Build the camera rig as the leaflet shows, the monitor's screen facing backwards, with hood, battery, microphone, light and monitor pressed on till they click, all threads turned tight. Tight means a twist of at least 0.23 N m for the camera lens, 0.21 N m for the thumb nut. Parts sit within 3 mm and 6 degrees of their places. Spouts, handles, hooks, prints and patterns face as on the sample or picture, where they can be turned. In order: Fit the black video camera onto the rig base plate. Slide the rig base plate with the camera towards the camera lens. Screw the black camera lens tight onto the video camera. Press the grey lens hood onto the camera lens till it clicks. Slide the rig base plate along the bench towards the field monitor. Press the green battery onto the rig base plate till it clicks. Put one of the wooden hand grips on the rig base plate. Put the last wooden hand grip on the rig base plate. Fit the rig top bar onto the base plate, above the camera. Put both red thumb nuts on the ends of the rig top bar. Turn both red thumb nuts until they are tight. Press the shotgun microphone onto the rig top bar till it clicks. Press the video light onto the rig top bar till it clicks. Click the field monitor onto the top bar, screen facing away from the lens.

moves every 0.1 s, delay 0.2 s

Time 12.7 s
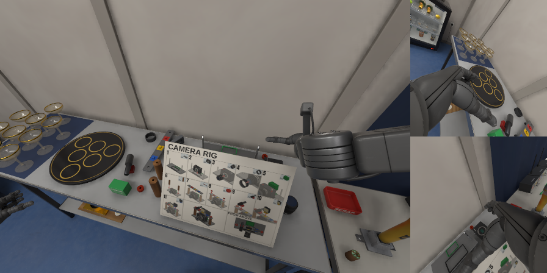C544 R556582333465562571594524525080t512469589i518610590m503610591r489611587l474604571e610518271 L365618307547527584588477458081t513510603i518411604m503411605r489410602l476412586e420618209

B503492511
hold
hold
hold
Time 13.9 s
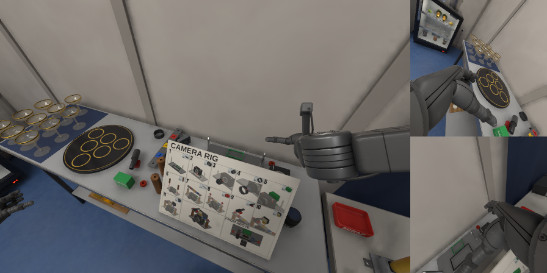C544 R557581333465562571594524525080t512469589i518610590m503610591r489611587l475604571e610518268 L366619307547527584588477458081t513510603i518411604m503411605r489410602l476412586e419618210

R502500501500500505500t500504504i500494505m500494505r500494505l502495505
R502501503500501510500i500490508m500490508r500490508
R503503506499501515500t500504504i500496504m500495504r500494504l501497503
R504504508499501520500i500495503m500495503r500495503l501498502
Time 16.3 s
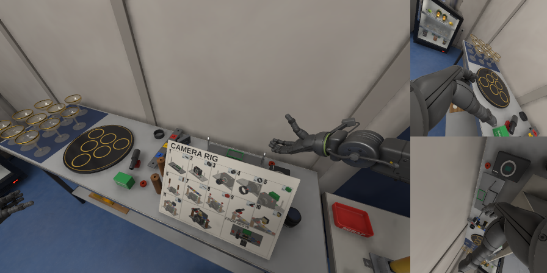C544 R560589352433484573493599514080t512479597i518600598m503600598r489601595l476598578e626552255 L366619307547527584588477458081t513510603i518411604m503411605r489410602l476412586e419618210

R505505508495510524500
R504504507494512523500
R503503506493513521500
R503503506491515520500
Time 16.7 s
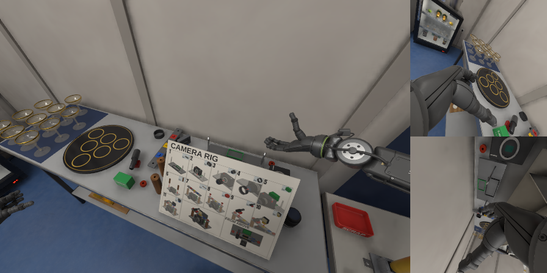C544 R562590356446472579468594512080t512479597i518600598m503600598r489601595l476598578e626561254 L366618307547527584588477458081t513510603i518411604m503411605r489410602l476412586e419618210

R504502505490515519500
R504502505490516518500
R504502505490516517500
R504501505490516517500
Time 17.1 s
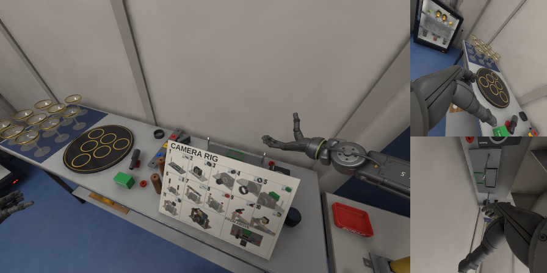C544 R564591358466470589449586510080t512479597i518600598m503600598r489601595l476598578e626560256 L366619307547527584588477458081t513510603i518411604m503411605r489410602l476412586e419618210

R504501505489517517500
R504501505489517517500
R504501505489517517500
R504501505489516517500
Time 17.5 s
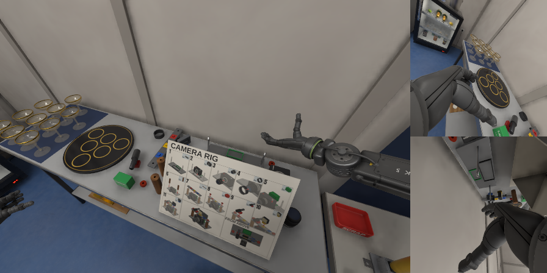C544 R566592361488476596435576511080t512479597i518600598m503600598r489601595l476598578e624555260 L366619307547527584588477458081t513510603i518411604m503411605r489410602l476412586e419618210

R504501505489516518500
R504500506489516518500
R504501506489517518500
R504500506489516517500
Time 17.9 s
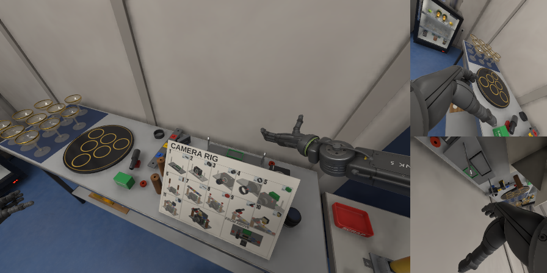C544 R568593363509488599424564515080t512479597i518600598m503600598r489601595l476598578e623553263 L366619307547527584588477458081t513510603i518411604m503411605r489410602l476412586e419618210

R504501505489516517500
R504502503488516517500
R504503501487515517500
R504505499486515516500
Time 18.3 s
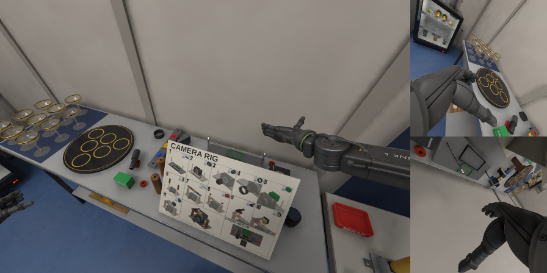C544 R570594365527503596417550522080t512479597i518600598m503600598r489601595l476598578e621551266 L366619307547527584588477458081t513510603i518411604m503411605r489410602l476412586e419618210

R504507496484514515500
R504510493483512515500
R504512489481511514500
R504514487480510514500
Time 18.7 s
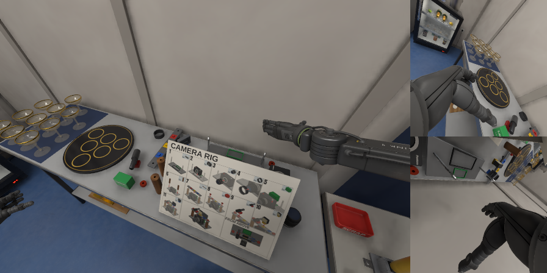C544 R572596365540524588413539529080t512479597i518600598m503600598r489601595l476598578e620548268 L366619307547527584588477458081t513510603i518411604m503411605r489410602l476412586e419618210

R503515485479509513500
R504517484478508513500e497490502
R504518483478508513500e499494500
R504518483478508513500e500501500
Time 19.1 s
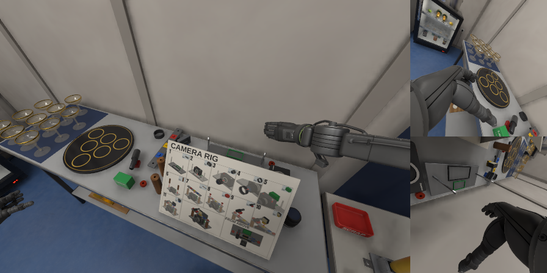C544 R573602360543548576410532531080t512479597i518600598m503600598r489601595l476598578e619544269 L366619307547527584588477458081t513510603i518411604m503411605r489410602l476412586e419618210

R504518482478508513500e501503499
R504519482478507513500e499503502
R503518483478507513500e499502502
R503519483478507513500
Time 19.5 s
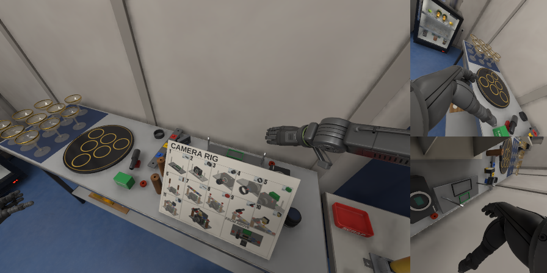C544 R574609355541571558409527531080t512479597i518600598m503600598r489601595l476598578e619544268 L366618307547527584588477458081t513510603i518411604m503411605r489410602l476412586e419618210

R503519483478508513500
R504519483478508513500
R504520483478508513500
R504518484479507512500
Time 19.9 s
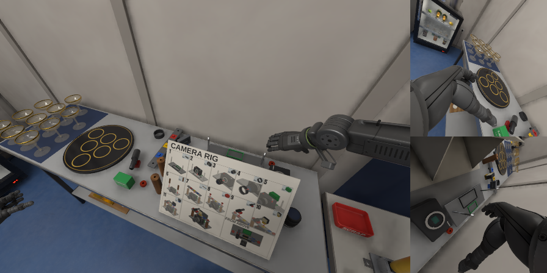C544 R575615349534587536408522532080t512479597i518600598m503600598r489601595l476598578e619545269 L366619307547527584588477458081t513510603i518411604m503411605r489410602l476412586e419618210

R503513488485505509500
R501507493
hold
hold
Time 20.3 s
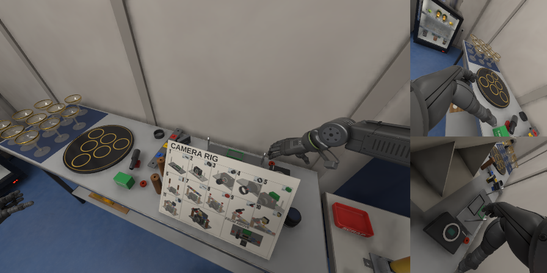C544 R576621344525596515408518535080t512479597i518600598m503600598r489601595l476598578e619549270 L366618307547527584588477458081t513510603i518411604m503411605r489410602l476412586e419618209

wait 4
R501499498
hold
hold
hold
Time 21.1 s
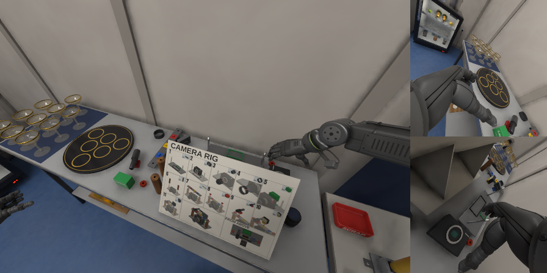C544 R576622343524596513408518535080t512479597i518600598m503600598r489601595l476598578e619549270 L366618307547527584588477458081t513510603i518411604m503411605r489410602l476412586e419618210

R500500499
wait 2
R505511503494502506500
R509524508490503512500
R514538517488503516500
R516545524490502516500
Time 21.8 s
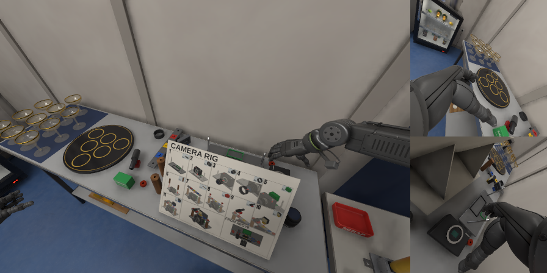C544 R577623344521597510408516535080t512479597i518600598m503600598r489601595l476598578e618551272 L366619307547527584588477458081t513510603i518411604m503411605r489410602l476412586e419618210

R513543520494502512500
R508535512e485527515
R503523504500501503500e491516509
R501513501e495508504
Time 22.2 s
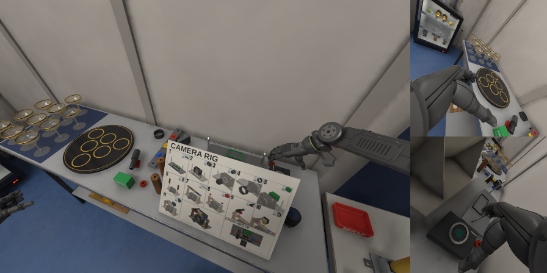C544 R580637350505600498407506537080t512479597i518600598m503600598r489601595l476598578e612563278 L366618307547527584588477458081t513510603i518411604m503411605r489410602l476412586e419618209

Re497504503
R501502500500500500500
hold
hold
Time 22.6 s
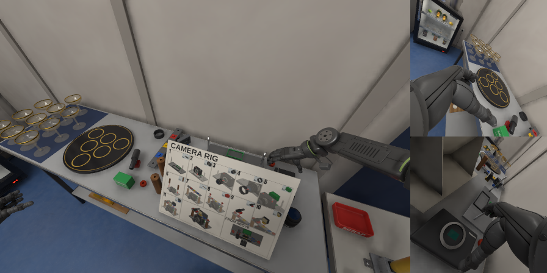C544 R581641351504600499407504537080t512479597i518600598m503600598r489601595l476598578e611565279 L366618307547527584588477458081t513510603i518411604m503411605r489410602l476412586e419617210

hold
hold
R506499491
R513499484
